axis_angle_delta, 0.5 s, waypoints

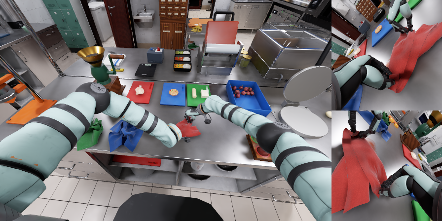R 572 -86 874, 0 0 -100, 33 94 0, 0, tips 12 31 106, 18 41 105, 3 44 105. L 447 27 887, 0 -1 -100, -98 -22 0, 7, tips 13 -29 105, 17 -50 105, 4 -48 105. Base. Head 6 46. Camera 89 8 1488, 67 7 -74, 10 -100 0

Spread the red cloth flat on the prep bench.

right position: 0.0 0.0 -0.2; rotation: -0.13 0.92 0.37 0.1; thumb: 0.1 1.5 -0.5; index: -0.1 -0.6 -0.3; middle: 0.0 -0.4 -0.2
left position: 0.0 0.0 0.0; gripper: 0.0; thumb: -0.1 -0.9 0.0; index: 0.0 0.7 0.0; middle: 0.0 0.9 0.0
base: 0.0 0.0 0.0
head: 0.1 0.0
